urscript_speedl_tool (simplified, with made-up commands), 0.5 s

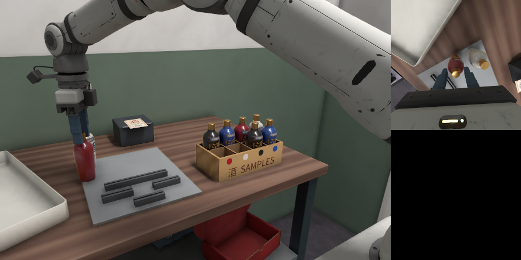R -281 235 623, 0 100 0, -6 0 100, 40. Base. Camera 363, 0 33 94, 100 0 0

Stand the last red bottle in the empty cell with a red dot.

speedl(in_tool([0.000, 0.000, 0.001, 0.00, 0.00, 0.00]), a=5)
rq_move(255)
set_base([0.000, 0.000, 0.000])
